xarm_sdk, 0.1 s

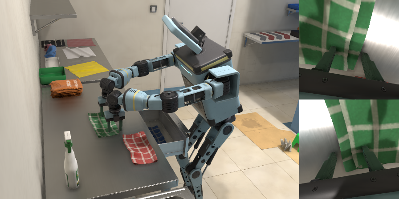R 646 -58 914, 3 -1 -100, 100 7 3, 58. L 638 128 914, 2 0 -100, -100 -5 -2, 58. Base. Camera 934 1585 1887, -29 -84 -46, -95 31 3
right.set_servo_cartesian([645.5, -58.2, 914.0, 178.5, 0.4, 94.2])
right.set_gripper_position(451)
left.set_servo_cartesian([637.5, 128.4, 914.3, -179.0, -0.1, -87.1])
left.set_gripper_position(448)
base.move(0.0, 0.0, 0.0)

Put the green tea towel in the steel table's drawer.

right.set_servo_cartesian([645.7, -58.1, 910.5, 178.8, 0.4, 94.2])
left.set_servo_cartesian([637.6, 128.3, 909.4, -179.0, -0.1, -87.1])
